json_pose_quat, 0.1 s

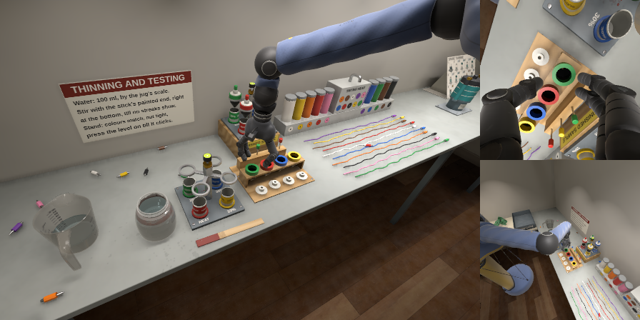R 722 -517 124, 1 0 -100, 97 25 1, 62, tips 0 -43 176, 15 41 178, -15 41 178. Base. Camera 280 45 695, 53 -57 -63, -69 -72 7
{"arm": {"position": [0.722, -0.517, 0.124], "rotation": [0.004, 0.614, 0.789, 0.002], "gripper": 0.062, "thumb": [0.000, -0.043, 0.176], "index": [0.015, 0.041, 0.178], "middle": [-0.015, 0.041, 0.178]}, "base": [0.000, 0.000, 0.000]}

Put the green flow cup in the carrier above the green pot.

{"arm": {"position": [0.724, -0.515, 0.117], "rotation": [0.004, 0.614, 0.790, 0.001], "index": [0.015, 0.042, 0.178], "middle": [-0.015, 0.042, 0.178]}, "base": [0.000, 0.000, 0.001]}
